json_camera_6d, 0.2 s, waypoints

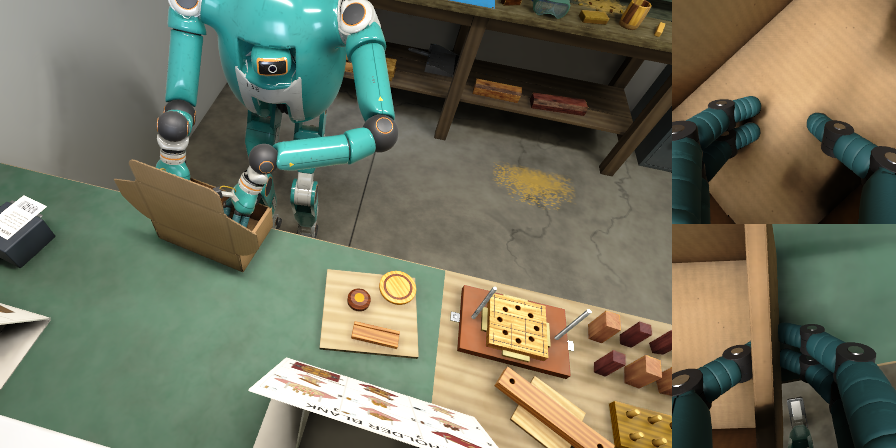R -434 -40 1157, -21 82 54, -93 -34 16, 3, tips 0 -19 143, 12 1 145, -12 1 145. L -287 16 1140, -50 72 48, -39 -68 62, 35, tips 0 26 145, 12 -25 147, -12 -26 147. Base. Camera 962, 7 -60 -80
{"right": {"position": [-0.434, -0.040, 1.157], "rotation": [-0.316, 0.467, -0.826, -0.926, -0.341, 0.162], "gripper": 0.003, "thumb": [0.000, -0.019, 0.143], "index": [0.012, 0.001, 0.145], "middle": [-0.012, 0.001, 0.145]}, "left": {"position": [-0.287, 0.016, 1.140], "rotation": [-0.773, -0.127, -0.622, -0.388, -0.682, 0.620], "gripper": 0.035, "thumb": [0.000, 0.026, 0.145], "index": [0.012, -0.025, 0.147], "middle": [-0.012, -0.026, 0.147]}, "base": [0.000, 0.000, 0.000]}

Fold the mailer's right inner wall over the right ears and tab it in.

{"right": {"position": [-0.444, -0.006, 1.141], "rotation": [-0.313, 0.483, -0.818, -0.928, -0.337, 0.157], "gripper": 0.000, "thumb": [0.000, -0.001, 0.136], "index": [0.012, -0.015, 0.137], "middle": [-0.012, -0.016, 0.136]}, "left": {"position": [-0.295, 0.044, 1.136], "rotation": [-0.781, -0.109, -0.614, -0.386, -0.689, 0.613], "gripper": 0.042, "thumb": [0.000, 0.033, 0.147], "index": [0.012, -0.025, 0.147], "middle": [-0.012, -0.026, 0.147]}, "base": [-0.001, 0.000, 0.000]}
